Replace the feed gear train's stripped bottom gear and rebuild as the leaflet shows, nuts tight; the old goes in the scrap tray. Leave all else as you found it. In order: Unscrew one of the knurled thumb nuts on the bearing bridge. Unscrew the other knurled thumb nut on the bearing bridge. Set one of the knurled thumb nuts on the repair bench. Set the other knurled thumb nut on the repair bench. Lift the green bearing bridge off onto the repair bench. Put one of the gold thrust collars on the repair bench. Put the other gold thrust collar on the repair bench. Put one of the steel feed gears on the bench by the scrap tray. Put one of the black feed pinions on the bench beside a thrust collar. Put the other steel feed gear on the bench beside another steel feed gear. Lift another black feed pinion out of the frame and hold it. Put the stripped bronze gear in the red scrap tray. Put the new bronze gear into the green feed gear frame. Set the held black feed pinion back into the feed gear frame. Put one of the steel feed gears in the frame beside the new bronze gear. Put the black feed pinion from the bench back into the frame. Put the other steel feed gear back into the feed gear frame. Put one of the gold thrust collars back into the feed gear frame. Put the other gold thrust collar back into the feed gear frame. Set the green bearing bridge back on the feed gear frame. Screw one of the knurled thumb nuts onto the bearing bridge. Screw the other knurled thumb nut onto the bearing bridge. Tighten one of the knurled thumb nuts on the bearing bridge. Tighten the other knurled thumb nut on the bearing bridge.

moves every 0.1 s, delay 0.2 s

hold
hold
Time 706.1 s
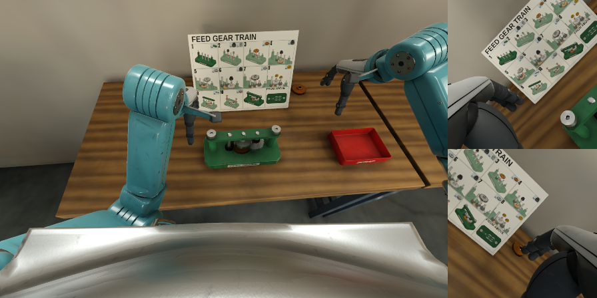C559 R578593352500600500499500600096t515488623i524605624m506606625e612577271 L479595330500600500501500400096t515512623i523394624m506394625e452602268

Li501500500
Li502500500m501500500
Li502500500m502500500
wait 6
Ri501500500
Ri502500500m501500500
Rm502500500
Rm502500500
hold
Ri501500500
hold
hold
R500497500 L500497500e494497503
R500490500e499490500 L500490500e491489504
R500481500e499482499 L500481500e492481503
R500476500e499478500 L500476500e494476503
R500475499e499477500 L500475500e495475504
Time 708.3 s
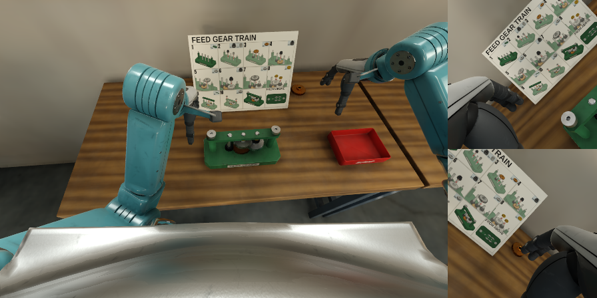C559 R578593352500600500499500600096t515488623i524605624m506606625e612575272 L479594330500600500501500400096t515512623i523394624m506394625e449600270

R500478500e499479500 L500478500e494477502
R500484500e498481498 L500484500e494480498
R500493500 Le495489498
hold
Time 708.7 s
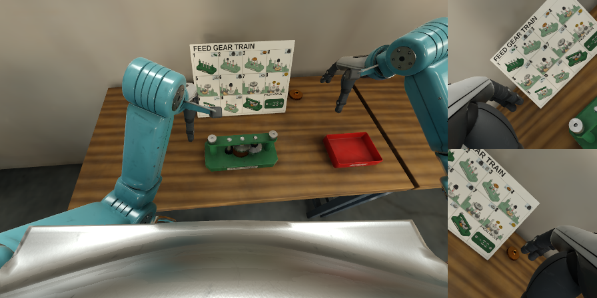C559 R578593354500600500499500600096t515488623i524605624m506606625e611577273 L479594332500600500501500400096t515512623i523394624m506394625e447600272

hold
hold
hold
hold
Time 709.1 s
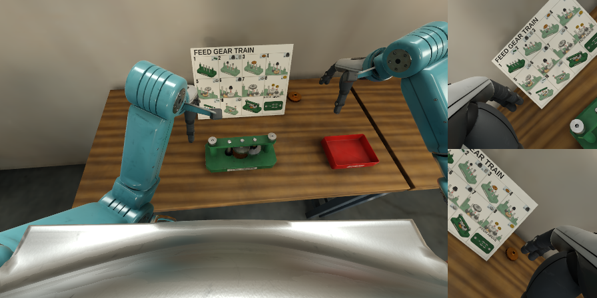C559 R578593354500600500499500600096t515488623i524605624m506606625e611577273 L479595332500600500501500400096t515512623i523394624m506394625e446600272

B503492503
B508478507
B513464512
L505500502 B517456515
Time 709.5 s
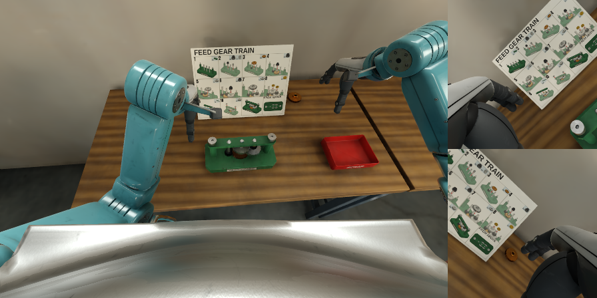C559 R578593354501600501499499600096t515488623i524605624m506606625e611577272 L479595332501600500501500400096t515512623i523394624m506394625e446601273

B518454516
B515459514
B511471511
B505487505
